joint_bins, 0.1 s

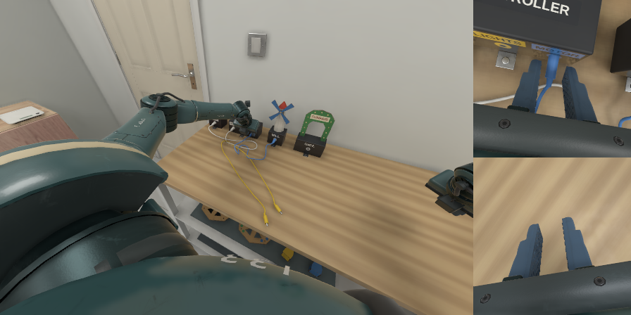R joints 72 33 -72 83 -143 88 78, 634 -239 116, 52 -32 -80, -53 -85 -1, 24. L joints 81 51 -99 63 -108 42 35, 662 439 47, 57 11 -82, 20 -98 1, 25. Torso joints 362. Base. Head 40 42. Camera 94 54 496, 57 48 -67, 64 -77 0

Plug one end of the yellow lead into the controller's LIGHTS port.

128 128 128 128 128 128 128 55 130 133 129 137 130 129 122 88 128 128 128 128 128 128
